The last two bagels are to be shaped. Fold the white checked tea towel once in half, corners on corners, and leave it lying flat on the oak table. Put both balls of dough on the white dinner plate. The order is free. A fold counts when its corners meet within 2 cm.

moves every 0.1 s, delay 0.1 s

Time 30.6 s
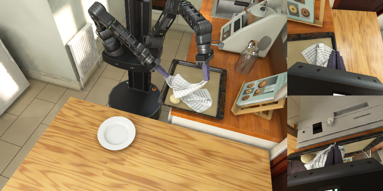C550 R545736491573561470538500593002e432647542 L588688434521589460436481425002e550637542

R497489500498499503500 L502492500499500499500
R496475499495497505500 L505484499497500498500
R495460498491496505500 L506475499495500496500
R493451497489495506500 L508470499493500495500
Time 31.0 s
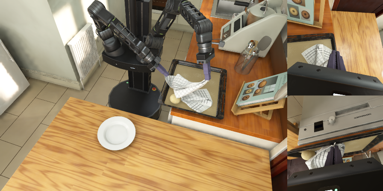C550 R544729490571563469535507593002e430643547 L589683433523587457436481426002e549637543

R493447497489494507500 L509469499493500495500
R494446495489494508500 L510469498493500495500
R494447495488494508500 L510469497493500495500
R494447496488495507500 L510468498493499495500
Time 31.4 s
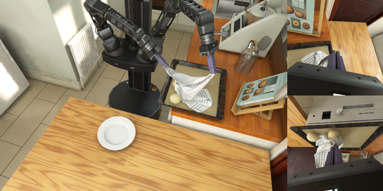C550 R541703488567565463523529593002e424639554 L594668432530580447434478428002e549637545

R494447496489495507500 L509468498493499495500
R493446495489494507500 L508468498493500495500
R493447493488494507500 L508467497493500495500
R493448491488495507500 L508467497493500495500
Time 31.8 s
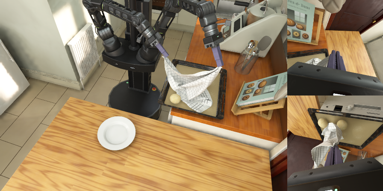C550 R538680485563565458511546588002e423638558 L599654430536571440433475430002e549636546

R493451490487495507500 L507468497493499495500
R493454488485496507500 L506469496492499495500
R493456487484496507500 L504470496492499496500
R492457487483497507500 L505470497492499496500
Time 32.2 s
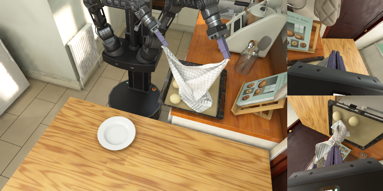C550 R535660479560562449499564576002e425637558 L602641428541562433432472432002e549636545

R493458486482497506500 L504471496492499496500
R493458485482497506500 L504470496491500496500
R492459484483497506500 L504470495491500496500
R492459484483497506500 L504469496491499497500
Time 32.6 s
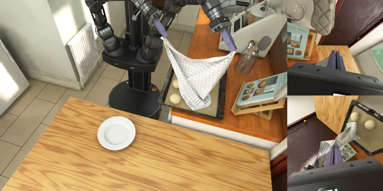C550 R533644473557554438490580560002e428637558 L604630426544552427431468435002e549637545

R492458483483497506500 L503469495492499497500
R492458484483497506500 L502469496492499496500
R493458484482497506500 L503469496491499496500
R493458484482497506500 L503469496491499496500
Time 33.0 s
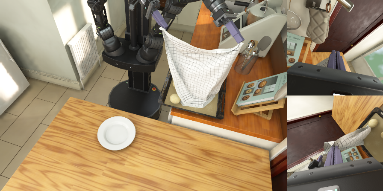C550 R529624464556541428477591534002e432638556 L606616423548539421430463439002e549637542

R492461483482497506500 L502472494491499496500
R491466481483497506500 L500476491491500496500
R489472477483498507500 L497480487492501496500
R488478472483499508500 L495485483492501497500
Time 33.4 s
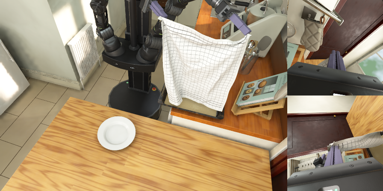C550 R526610457556529422468594512002e436640553 L606606419550528418428460443002e549638538

R485486465484501508500 L492492475492503497500
R482494459485504509500 L488499469493505496500
R480502456485505509500 L485505465493506496500
R480506456485504509500 L483508464493506496500
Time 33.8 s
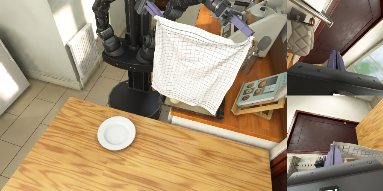C550 R520606440550518415455589492002e438644546 L602604407546517413424458451002e549640533

R483506465488503507500 L485507471494504497500
R487503476492503505500 L490505481496503498500
R493501490495502503500 L495501492
R498499499
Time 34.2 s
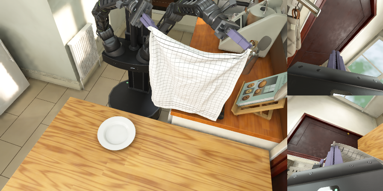C550 R513609425545509411446582481002e438647542 L597608395542509410419458458002e550641529

hold
hold
hold
hold
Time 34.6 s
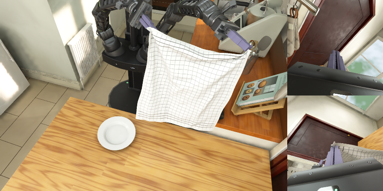C550 R513609425544509411445581481002e438647542 L597608395542509410419458459002e550641529

R499499503
hold
hold
hold
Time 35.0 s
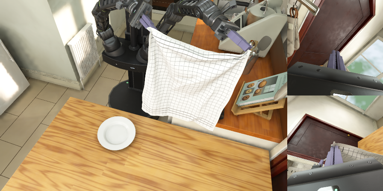C550 R513609425545509411445581481002e438647543 L597608395542509410419458459002e550641529

hold
hold
hold
hold
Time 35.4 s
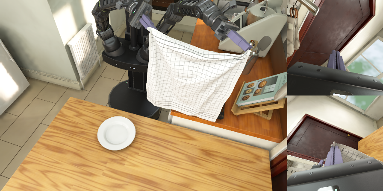C550 R513609425545509411445582481002e438647543 L597608395542509410419458459002e550641529

hold
hold
hold
hold
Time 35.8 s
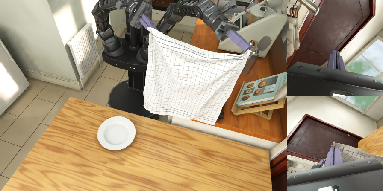C550 R513609425545509411445582481002e438647543 L597608395542509410419458459002e550641529

hold
hold
hold
hold
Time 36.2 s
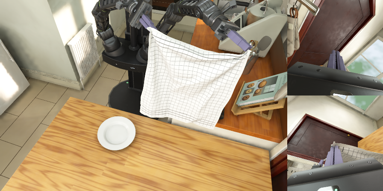C550 R513609425545509411445582481002e438647543 L597608395542509410419458459002e550641529

hold
hold
hold
hold
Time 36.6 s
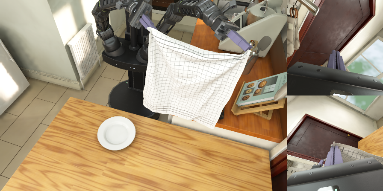C550 R513609425545509411445582481002e438647543 L597608395542509410419458459002e550641529

hold
hold
hold
hold
